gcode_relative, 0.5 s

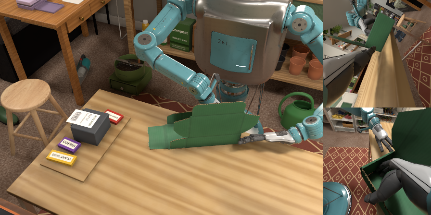R 422 50 751, -49 0 -87, 50 82 -28, 77, tips 15 2 124, 25 98 124, 1 90 126. L 514 239 705, 48 -28 -83, -22 88 -42, 29, tips 56 -104 74, 27 -143 97, 4 -153 102. Base. Camera 1398 247 1728, -66 -32 -68, -42 91 -2

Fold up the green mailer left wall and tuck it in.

T1 G91 G1 X0.0 Y0.0 Z0.0 A0.0 B0.0 C0.0 S75.6
T1 M100 (index) -3.1 -5.9 0.8
T1 M100 (middle) 1.5 1.5 -0.8
T2 G91 G1 X17.8 Y-24.5 Z0.0 A0.0 B-0.1 C-4.8 S29.6
